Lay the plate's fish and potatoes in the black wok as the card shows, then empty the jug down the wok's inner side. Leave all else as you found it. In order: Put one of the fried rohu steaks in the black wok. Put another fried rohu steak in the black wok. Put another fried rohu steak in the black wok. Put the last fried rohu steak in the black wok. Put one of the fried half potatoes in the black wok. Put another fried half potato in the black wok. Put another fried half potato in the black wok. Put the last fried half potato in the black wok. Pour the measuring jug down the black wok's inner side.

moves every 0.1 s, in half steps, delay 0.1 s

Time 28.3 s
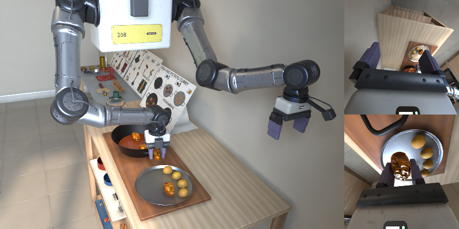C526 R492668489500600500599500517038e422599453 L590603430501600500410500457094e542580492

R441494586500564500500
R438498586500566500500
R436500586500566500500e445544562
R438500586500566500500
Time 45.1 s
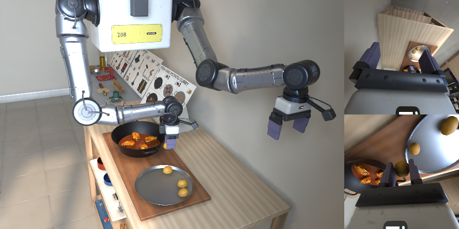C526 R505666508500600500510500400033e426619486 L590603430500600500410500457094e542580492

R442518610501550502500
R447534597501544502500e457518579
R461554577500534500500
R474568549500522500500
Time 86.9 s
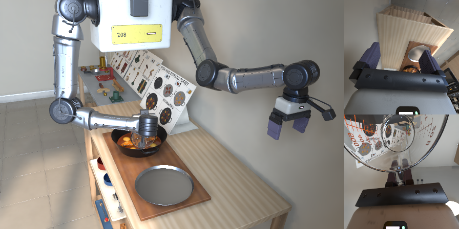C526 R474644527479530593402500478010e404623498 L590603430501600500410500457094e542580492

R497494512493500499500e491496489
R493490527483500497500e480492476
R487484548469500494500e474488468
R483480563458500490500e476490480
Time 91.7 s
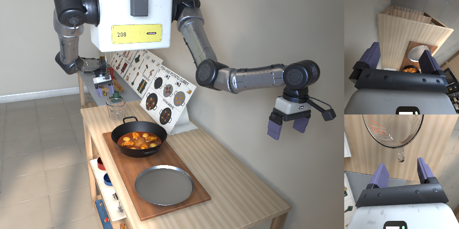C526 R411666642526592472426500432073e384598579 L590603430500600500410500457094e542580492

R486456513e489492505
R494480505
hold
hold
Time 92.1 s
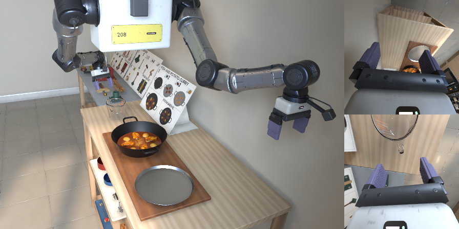C526 R409658645526592472426500432080e381596580 L590603430500600500410500457094e542580492

hold
hold
hold
hold
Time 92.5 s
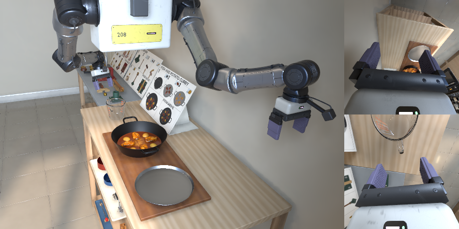C526 R409658645526592472426500432080e381596580 L590603430501600500410500457094e542580492

hold
hold
hold
hold
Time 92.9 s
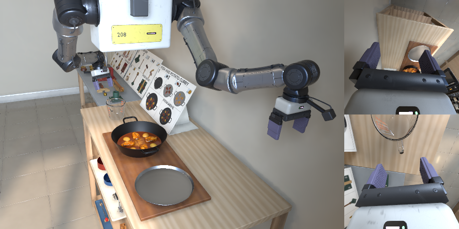C526 R409658645526592472426500432080e381596580 L590603430500600500410500457094e542580492

hold
hold
hold
hold
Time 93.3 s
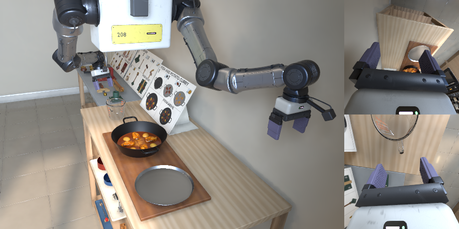C526 R409658645526592472426500432080e381596580 L590603430500600500410500457094e542580492

hold
hold
hold
hold
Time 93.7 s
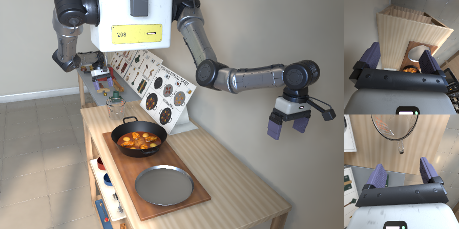C526 R409658645526592472426500432080e381596580 L590603430500600500410500457094e542580492

done
